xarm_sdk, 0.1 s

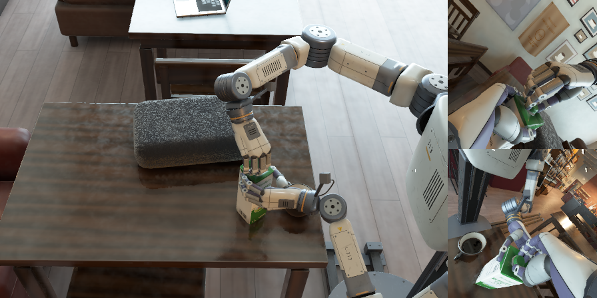R 512 -138 239, 0 0 -100, -50 87 0, 16, tips 20 33 124, 20 67 126, 4 61 125, -13 57 121, -28 60 109. L 509 -138 204, 49 -87 -9, -87 -50 0, 60, tips 17 -10 125, 21 -85 126, 4 -84 124, -13 -83 120, -27 -82 109. Camera 625 701 1209, -2 -68 -74, -100 1 2
right.set_servo_cartesian([512.4, -138.3, 238.8, 179.9, -0.2, -149.9])
right.set_gripper_position(144)
right.move_thumb(20.4, 33.0, 123.6)
right.move_index(19.9, 67.1, 125.8)
right.move_middle(3.9, 61.4, 125.4)
right.move_ring(-12.6, 57.5, 121.2)
right.move_little(-27.6, 59.6, 108.7)
left.set_servo_cartesian([509.1, -137.7, 204.0, 178.2, -84.8, -58.6])
left.set_gripper_position(530)
left.move_thumb(16.5, -9.6, 125.1)
left.move_index(20.9, -85.0, 126.3)
left.move_middle(3.9, -84.0, 123.9)
left.move_ring(-12.5, -83.5, 120.4)
left.move_little(-27.2, -82.4, 109.4)

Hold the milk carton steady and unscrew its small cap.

right.set_servo_cartesian([510.4, -138.3, 239.8, 179.9, -0.2, -148.4])
right.set_gripper_position(12)
right.move_thumb(9.3, 67.5, 105.6)
right.move_index(19.9, 40.6, 115.4)
right.move_middle(5.2, 49.0, 119.5)
right.move_ring(-12.6, 57.9, 121.2)
right.move_little(-27.6, 59.5, 108.7)
left.set_servo_cartesian([508.0, -138.5, 204.4, 178.9, -84.9, -60.0])
left.set_gripper_position(398)
left.move_thumb(13.6, -39.6, 120.1)
left.move_index(21.6, -73.1, 125.9)
left.move_middle(4.2, -71.5, 121.5)
left.move_ring(-12.3, -79.4, 120.6)
left.move_little(-27.3, -82.2, 109.4)
